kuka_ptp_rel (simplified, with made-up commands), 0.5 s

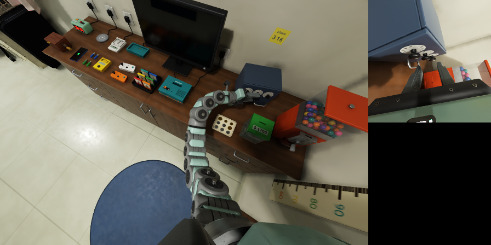R joints 50 8 -8 22 -85 -26 -22, 303 -597 133, -49 -84 -25, -22 -16 96, 39. Torso joints 240. Base. Camera 263 -36 742, 28 -23 -93, -64 -76 0

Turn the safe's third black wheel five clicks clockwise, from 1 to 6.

PTP_REL {A1 -5.62, A2 0.29, A3 7.38, A4 -5.18, A5 -6.45, A6 0.16, A7 17.77}
